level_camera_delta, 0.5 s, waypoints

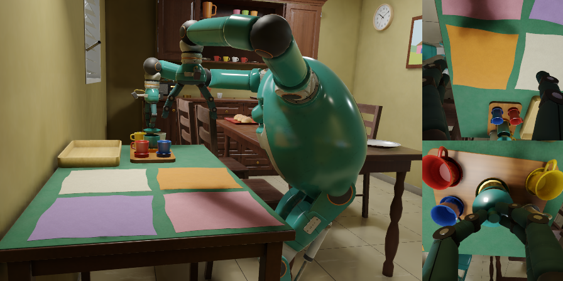R -243 190 1445, -1 100 1, -37 -2 93, 12, tips 0 -16 145, 12 12 147, -12 16 147. L -60 103 1043, 0 100 0, -97 0 -23, 126, tips 0 75 145, 12 -74 147, -12 -74 147. Base. Camera 1105, 1 17 98, 100 -4 0

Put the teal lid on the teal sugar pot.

R500513500500500499488t500508497i500496499m500491497 L500500500 B500500500
